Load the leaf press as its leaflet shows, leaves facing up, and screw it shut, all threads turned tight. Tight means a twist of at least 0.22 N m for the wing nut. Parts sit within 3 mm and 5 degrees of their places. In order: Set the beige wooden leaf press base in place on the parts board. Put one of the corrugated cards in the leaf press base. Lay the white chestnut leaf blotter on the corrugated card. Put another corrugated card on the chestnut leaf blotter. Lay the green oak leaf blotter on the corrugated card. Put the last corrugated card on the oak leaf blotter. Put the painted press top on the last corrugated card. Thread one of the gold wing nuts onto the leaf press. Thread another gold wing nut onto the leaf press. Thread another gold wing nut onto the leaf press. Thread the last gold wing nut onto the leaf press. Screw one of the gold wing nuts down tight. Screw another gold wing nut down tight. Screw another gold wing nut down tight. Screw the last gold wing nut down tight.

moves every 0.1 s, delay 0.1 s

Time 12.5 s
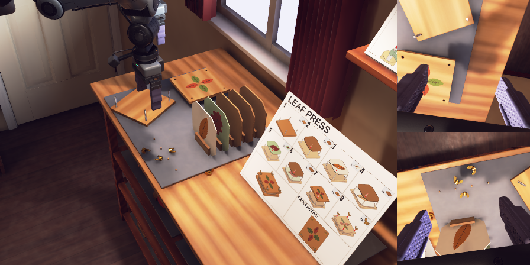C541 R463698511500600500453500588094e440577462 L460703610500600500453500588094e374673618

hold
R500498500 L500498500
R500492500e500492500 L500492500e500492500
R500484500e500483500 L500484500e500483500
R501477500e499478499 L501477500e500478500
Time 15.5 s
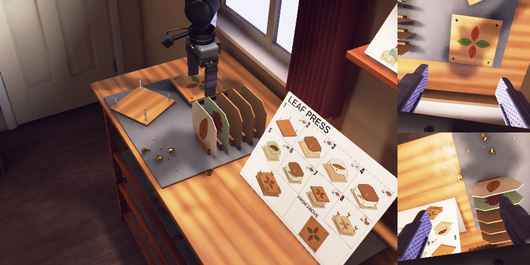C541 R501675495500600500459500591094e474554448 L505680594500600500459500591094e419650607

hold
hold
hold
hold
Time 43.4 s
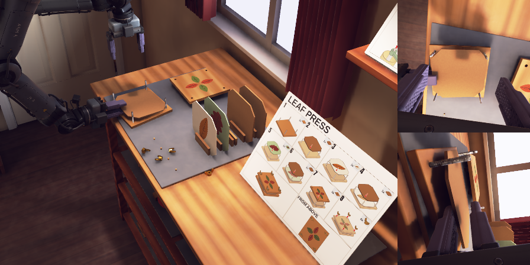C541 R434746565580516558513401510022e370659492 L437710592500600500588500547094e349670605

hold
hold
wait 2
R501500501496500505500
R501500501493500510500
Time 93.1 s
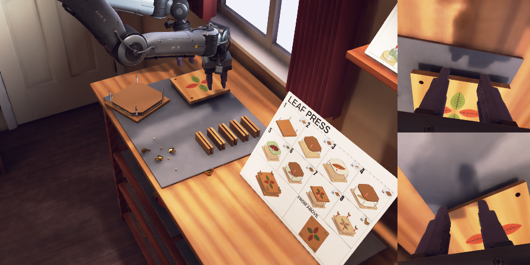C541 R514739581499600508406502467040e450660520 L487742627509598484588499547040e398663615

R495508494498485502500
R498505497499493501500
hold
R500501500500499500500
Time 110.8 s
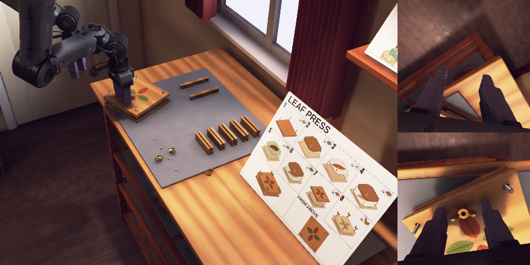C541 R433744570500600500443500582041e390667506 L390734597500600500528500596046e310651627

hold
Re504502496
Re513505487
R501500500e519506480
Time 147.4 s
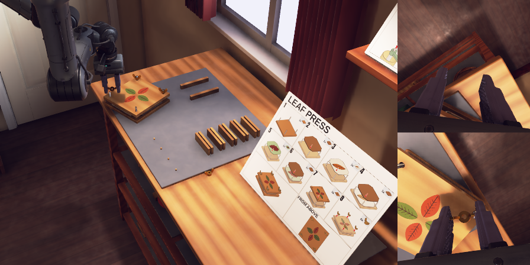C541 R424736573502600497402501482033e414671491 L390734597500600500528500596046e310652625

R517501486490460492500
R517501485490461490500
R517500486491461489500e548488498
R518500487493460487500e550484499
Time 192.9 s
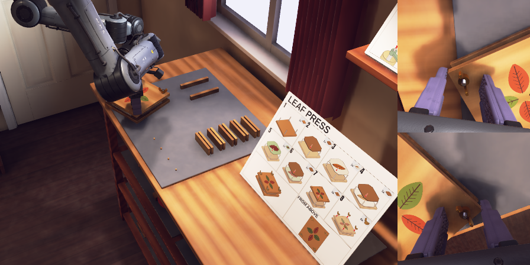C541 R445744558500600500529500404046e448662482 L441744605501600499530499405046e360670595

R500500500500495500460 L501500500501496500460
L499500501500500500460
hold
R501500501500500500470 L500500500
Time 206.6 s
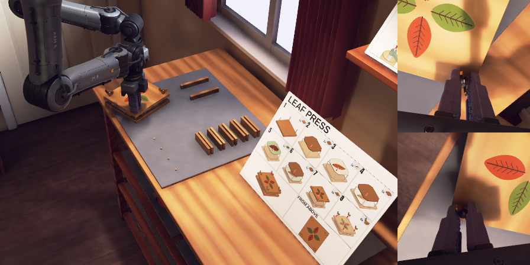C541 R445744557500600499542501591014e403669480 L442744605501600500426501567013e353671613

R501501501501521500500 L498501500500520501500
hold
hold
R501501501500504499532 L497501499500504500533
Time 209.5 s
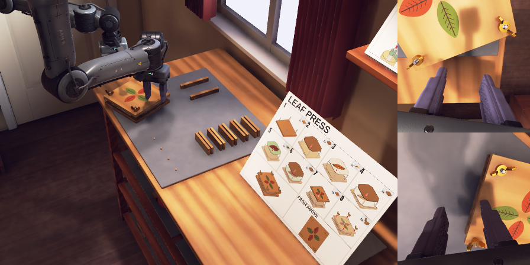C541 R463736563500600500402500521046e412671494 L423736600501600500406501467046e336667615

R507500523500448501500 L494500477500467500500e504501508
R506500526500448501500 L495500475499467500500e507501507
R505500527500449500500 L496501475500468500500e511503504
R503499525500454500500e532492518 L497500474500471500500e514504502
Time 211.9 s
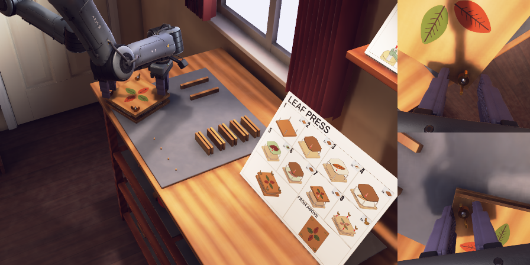C541 R467743583500600500470500405019e441666508 L419743580500600500470500405034e341669612

hold
hold
R500500500500502500500 L500500500500502500500
R500501500500511500500 L500500500500512500500
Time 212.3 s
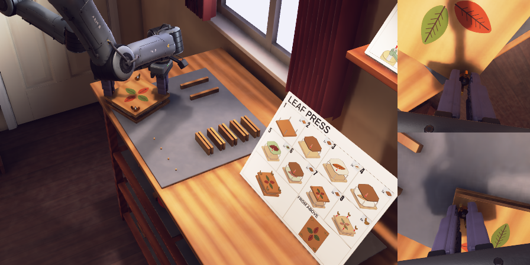C541 R467743583500600500469500405014e441666508 L419743580499600500470500405014e341669612

R500501500500524500500 L500500500500524500500
R500501500501539500500 L500501500499538500500
R500501500501550500500 L500501500499549500500
R500501500500554500500 L500501500500554499500
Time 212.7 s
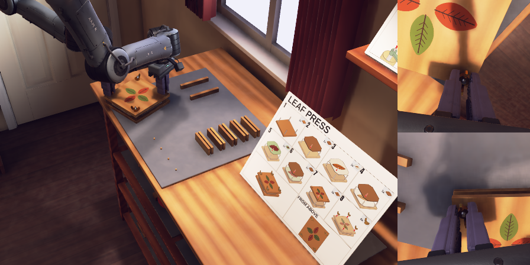C541 R467743583501600500439501421014e436668507 L419743580499600500439500421014e341668614

R500501500500555501500 L500501500500555500500
R500501500501555501500 L500501499500555500500
R500501500501555500500 L500501499500555500500
R500501500500556500500 L499501499500555500500
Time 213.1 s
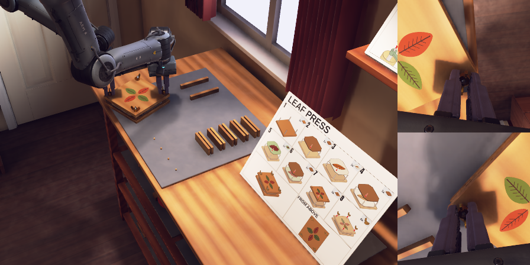C541 R467743583500600500400500491014e427670507 L419743580500600500400500492014e341668619

R500501500501556500500 L499501499500554500500
R500501500501555500500 L499501499500554500500
R500501500501555500500 L499501500500555500500e509501508
R500501500501556501500 L499501500500555500500
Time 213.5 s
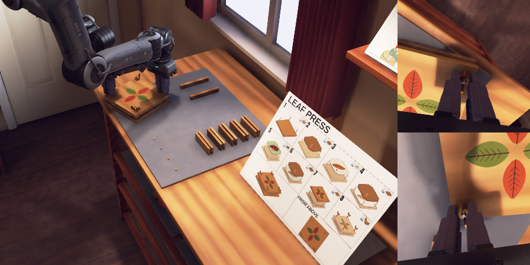C541 R467743583501600500434501575014e420671507 L420743580500600500435500576014e344668624

R500501500501556501500 L499501500500555500500
R500501500500555500500 L498501500500554501500
R500501500500555500500 L498501500500554501500e518501508
R500502500501556500500 L498501500500554500500
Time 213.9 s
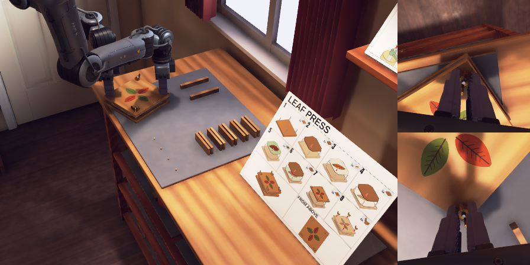C541 R467743583500600500501500600014e417670510 L420744580500600500502500600014e347669626

R500502500501556500500 L499501501500555500500
R500502500500555500500 L499501501500554500500
R499502500500555500500e494497515 L499501501501554500500
R499502501501555500500e496499508 L499501501501554500500
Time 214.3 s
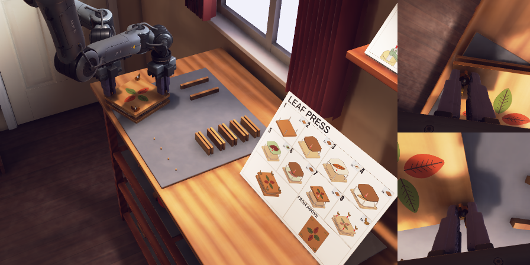C541 R467744583500600500575500566014e414669516 L419744580500600499576500565014e357668632

R499502501501555500500e498500503 L499501501500554500500
R500501500500556500500e499500501 L499501501500555500500
R500501500500556500500e500499501 L499501501500555500500
R500501500500555500500e500500500 L499501501500554500500
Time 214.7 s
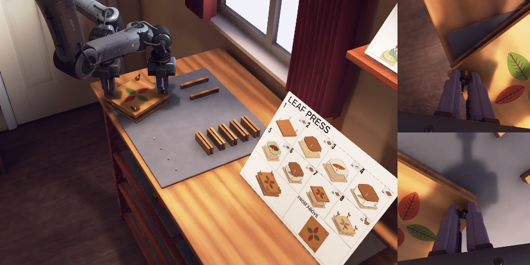C541 R467744583500600500599500489013e413669518 L419744580500600499599500488014e371666640

R500501500500553500500e500500500 L500501501500552499500
R500501500500543500500e499500500 L500501501500543499500
R499501500500531500500e499500500 L500501501500530500500
R499501500500517500500 L500501501501516500500e505498502
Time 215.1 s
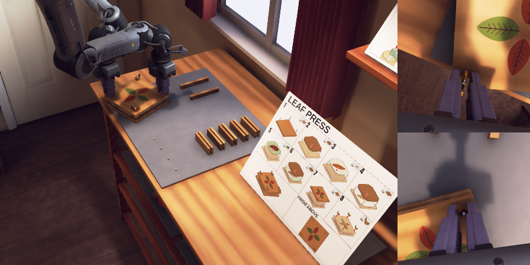C541 R467744583501600500564500423013e414669518 L419744580500600499563500423014e383660646

hold
L500501501500500500500
hold
hold
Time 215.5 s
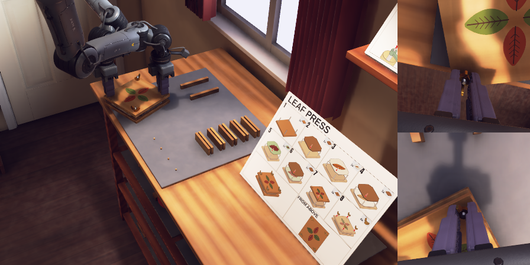C541 R467744583501600500552500415013e414669518 L419744580500600500551500414014e385660647

R500501500500500500533 L500501501501499500532
hold
hold
hold
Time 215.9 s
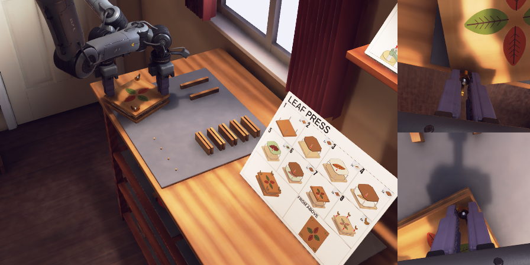C541 R467744583501600500552500414023e414669518 L419744580500600500551500414014e385660646

R499500501
hold
hold
hold
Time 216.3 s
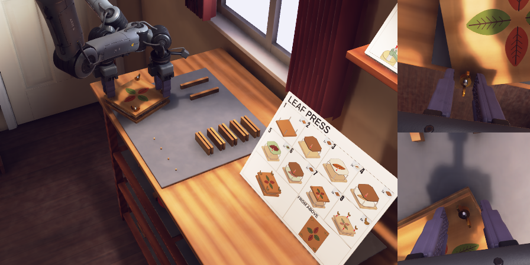C541 R467744583501600500552500415046e413669518 L419744580499600500551501414035e385660646

hold
hold
R500500500500498500500 L500500500499498500500
R500500500500488500500 L500500500499488500500
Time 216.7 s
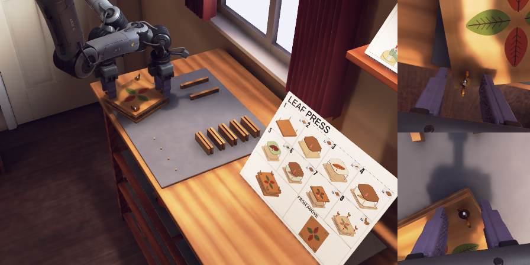C541 R467744583501600500552500415046e413669518 L419744580500600500552500414046e385660646

R500500500500476500500 L500500500500476500500
R500499499500462500500 L500500499500462500500
R500499499500451500500 L500499499500450500500
R500500500500446500500 L500500499501446500500
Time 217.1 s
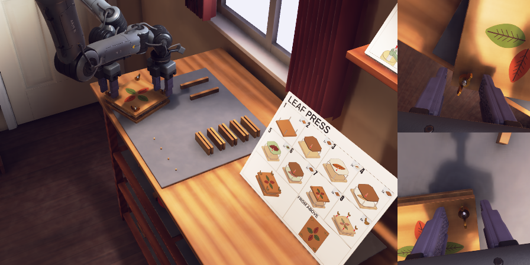C541 R467744583501600500589499455046e415670513 L419744580500600499589500455046e376663643

R500500500500446500500 L500500499501446500500
R501500500500446500500 L500500500500445500500
R500500501500446501500 L500500501500445500500
R500500500500446501500 L500500500501446500500
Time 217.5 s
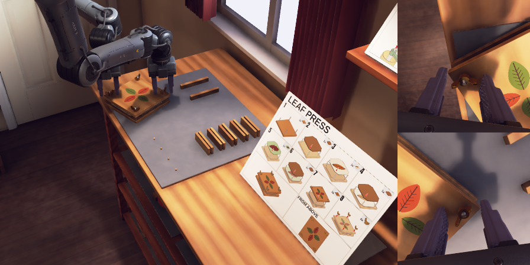C541 R467744583501600500596499526046e417670510 L419744580499600499596501526046e366667637

R500500500500446500500 L500500499501446500500
R500500500500445500500 L500500500500446499500
R500500500500445500500 L501500501500446499500
R501500500500446500500 L501499501501446500500
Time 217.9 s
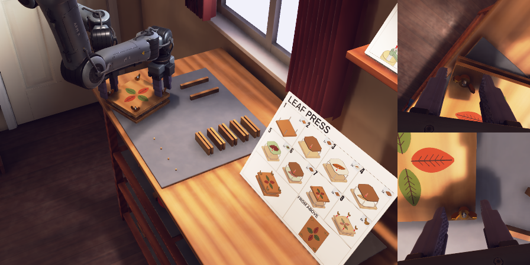C541 R467744583501600500544500590046e421670507 L419744580499600500545500589046e353669629

R500500500500446500500 L500499499500446500500
R500500500500446501500e517498501 L500500500500446499500
R500500500500446501500 L500500500501446499500
R501500500500446500500 L501500500501446500500
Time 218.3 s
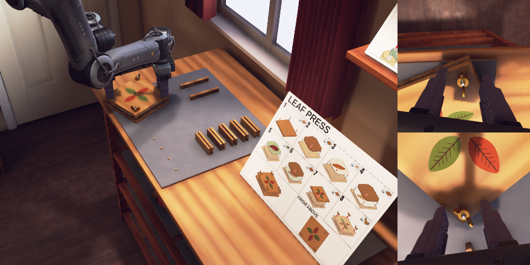C541 R467744583501600501463500593046e427670506 L419744580500600500464500593046e345668625

R499501500499446500500 L500500500500446500500
R500500500499446500500 L500500500500446499500
R501499501500446500500 L501500500501446499500
R501500500500446500500 L500500500500445500500
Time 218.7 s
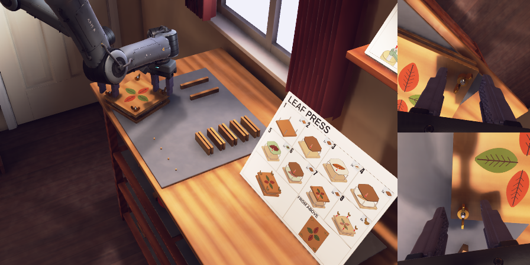C541 R467744583501600500406501535046e436668507 L419744580500600500407500536046e341668621

R500500500499446500500 L500500499500446500500
R499500500499446501500 L500500500501446500500
R500500500500446501500 L501500501501446500500e502501493
R501500500500446500500 L500500500500446500500
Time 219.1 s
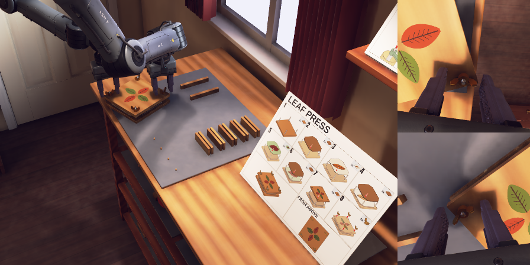C541 R467744583501600501411501454046e448663508 L419744580500600500411500454046e340668617

R500500500499446500500 L499500500500446500500
R500500500499445500500e527482506 L500500500501445500500
R500500500500445500500 L501500500501446500500
R501499500500446500500 L502500499500446500500e505498458
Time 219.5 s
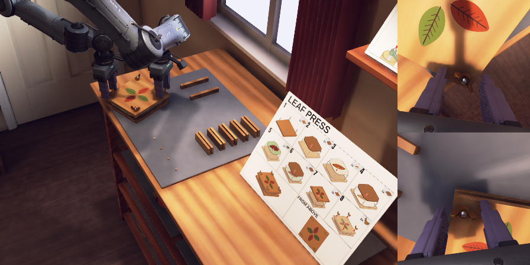C541 R467744583501600500485500401046e463654510 L419744580500600500485500401046e341668607

R500500500500448500500 L500500499500448500500e505494444
R500500499500457500500 L499500499501457501500
R500500500500469500460 L499501501501470501460e504493467
R499499502500484500460 L500501502501484500460
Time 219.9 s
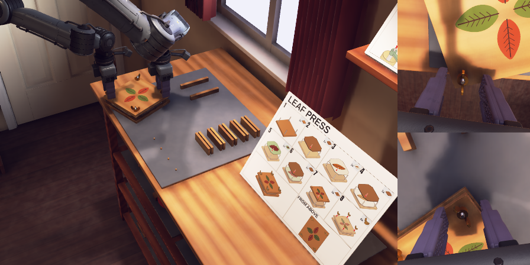C541 R467744583501600500544500410046e468650512 L419744580500600499544500410046e342666591

R499500500500495501460 L499501500501495500460
R500500501
hold
R500500500500501500462 L501499500500501500463
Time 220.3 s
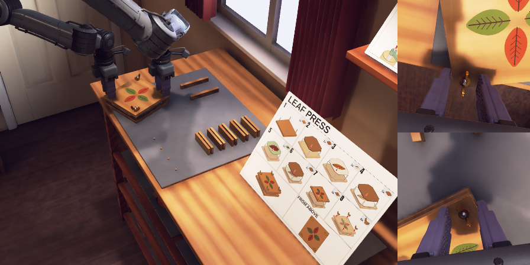C541 R467744583500600500552500415031e469649512 L419744580500600500552500415030e343665585

L500500500
L500500500500500500500
R499500500500502500500 L500500500500502500500
R499500500500511500500 L500500500500512500500
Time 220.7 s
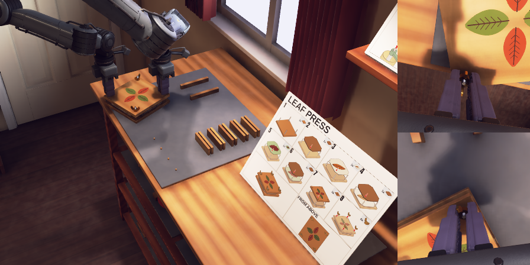C541 R467744583500600500551500414013e469649512 L419744580500600500551500414014e343665586

R499501500500524500500 L500500500500524500500
R499501500500538500500 L500501500500538500500e498507530
R499501500500549500500 L500501500500549500500
R499501500500554500500 L500501500500554500500e497505538
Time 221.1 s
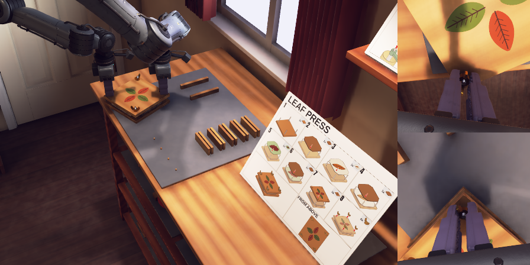C541 R467744583501600500510500401013e466651511 L419744580500600500509500400014e342667593

R499501501500556500500 L500501500500555500500
R499501501501556500500 L500501500500555500500
R499501501501556500500 L500501500500556500500
R499501501501556501500 L500501500500556500500
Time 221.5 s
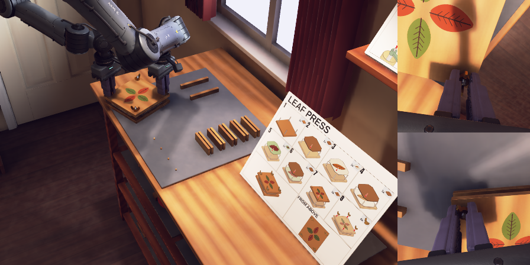C541 R467744583501600500433501426013e458657509 L419744580500600500433500426014e341668608

R499501501501556501500 L500501500500555500500
R499501501501556500500 L500501500500555500500
R500501502501555500500 L500501500500555500500
R500501502501556500500 L500501500500555500500
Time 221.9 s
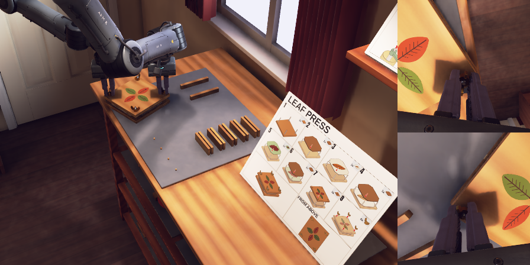C541 R467744583501600500400501500013e447663508 L419744580500600500400500501014e341668616

R500501502501556500500 L500501500500555500500
R500501501501556500500 L499501500500555500500
R500501501501556500500 L499501500500555500500
R501501501501556500500 L499501500500555500500
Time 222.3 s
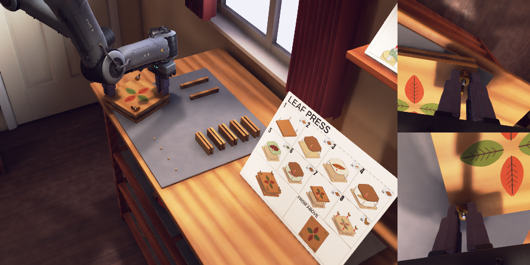C541 R467744583500600499441501581013e431669507 L419744580500600500442500581014e342668622

R501501501501556500500 L499501500500555500500
R501501501501556500500 L499501500500555500500e511501510
R501501500501555500500 L499501500500555500500
R501501500501556499500 L499501500500554500500
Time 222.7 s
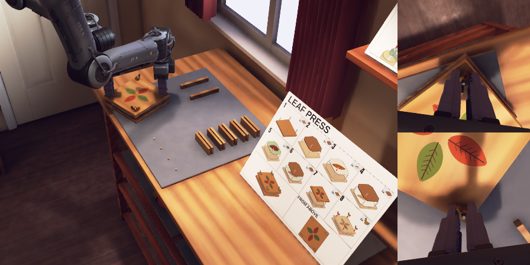C541 R467744583500600500510500599013e425670507 L419744580500600500512500599014e344668625

R501501500501556499500 L499501500500554500500
R501501500501556500500 L499501500500555500500
R501502500500556500500 L499501500501555500500
R501502499500555500500 L499501500501554500500
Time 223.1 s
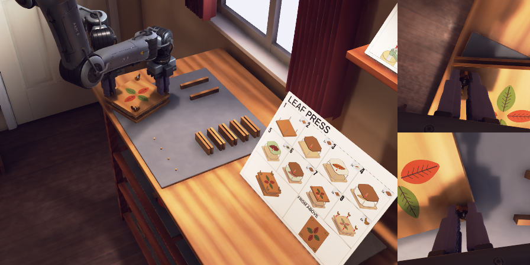C541 R467744583500600500581500558013e420670508 L419744580500600499582500557014e351668628

R500502499501555500500e493500506 L499501500500554500500e531498518
R500502499500555500500 L499501500500555500500
R500502499500555500500 L499501500500555500500
R500502499500555500500 L500501500500554500500
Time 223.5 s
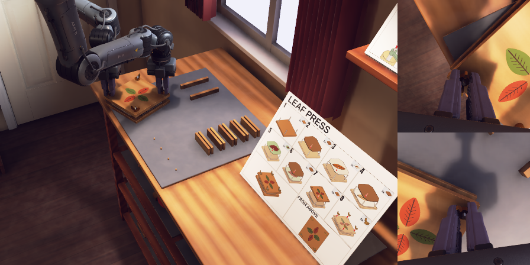C541 R467744583501600500598499479013e417670511 L419744580500600500597500477014e363668636

R500502499500554500500 L500501501500552500500
R499502499500544500500 L499501501500543500500
R499502499501532500500e496498507 L499501501500531500500
R499502500501517501500 L499501501500516500500
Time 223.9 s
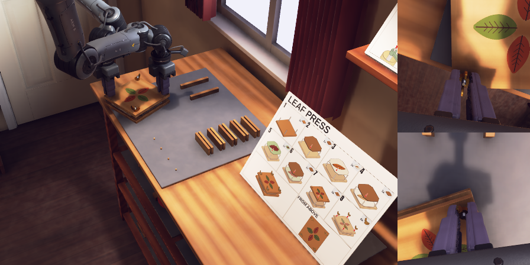C541 R467744583501600500560499420013e414669518 L419744580499600500559500419014e377663643

hold
R499501500500501500500
hold
hold
R499501500500500500533 L500501501501499500532
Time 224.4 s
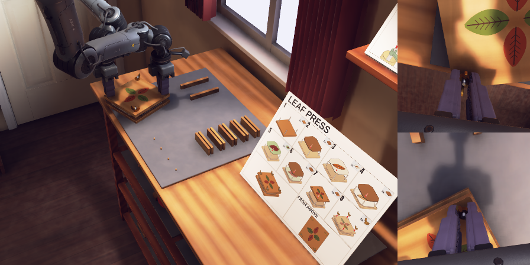C541 R467744583501600501552500414013e413669518 L419744580499600500551500414014e379662644

hold
hold
hold
hold
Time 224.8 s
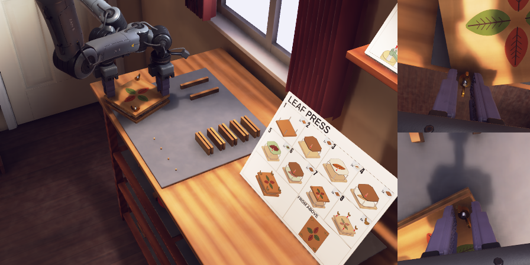C541 R467744583500600500552500414030e413669518 L419744581499600500551501414028e379662644

L501500498
R500500500500498500500 L501500499499497499500
R500500500500488500500 L500500499499488499500
R500500500500476500500 L500499500500476500500
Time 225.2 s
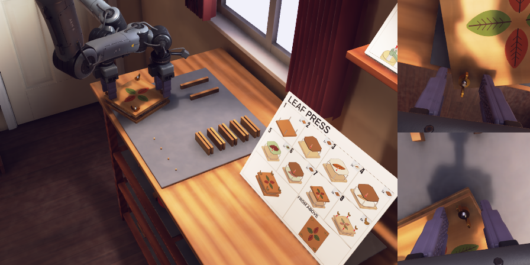C541 R467744583500600501555500416046e413669518 L419744580500600500555500416046e379662644

R500499500500462500500 L500499498500462500500
R501499500500451500500 L500499499500451500500
R500500500500446500500 L500500500500446500500
R500500499500445500500 L500500500500445500500
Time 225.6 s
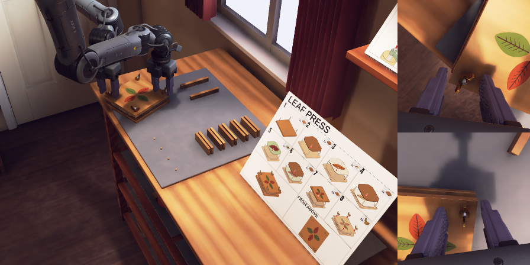C541 R467744583500600500593500464046e415670514 L419744580500600500593500464046e370666640

R500500500500445500500 L500500500501445500500
R500500500500446500500 L500500500501446500500
R500500500500446500500 L500500500500446500500
R500500500500446500500 L500500500500446500500
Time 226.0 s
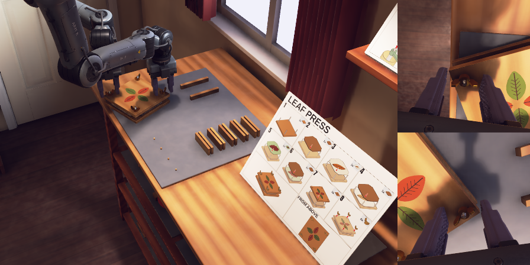C541 R467744583501600500589499546046e418670509 L419744580499600500589500546046e356668631

R500500500500446500500 L501499500500446500500
R501500500500446500500 L501499500500446499500
R500500500500446501500 L500500500501446499500
R500500500500446501500 L500500500501446500500
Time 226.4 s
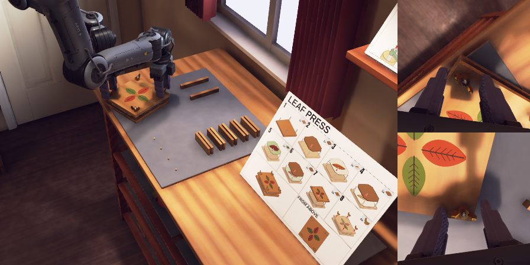C541 R467744583501600500515500599046e423670507 L419744580500600500516500599046e345668625

R500501500500446500500e518498500 L501500500500446500500
R501500500500446500500 L500500500500446500500
R500500500500445500500 L500500501501445500500
R499500500499445500500 L500500500501446499500
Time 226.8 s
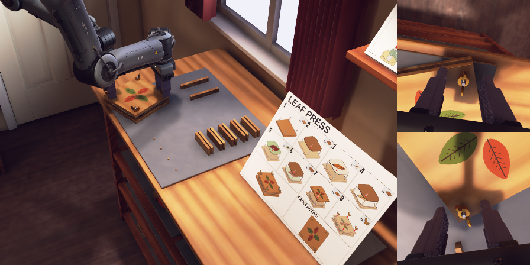C541 R467744583501600501445500584046e429669506 L419744580499600500445500584046e342668622

R500500500499446500500 L500500499500446499500
R501499501500446501500 L501500500500446500500
R500500500500446501500 L500500500500446500500
R500500500500446500500e532487503 L500500500501446500500
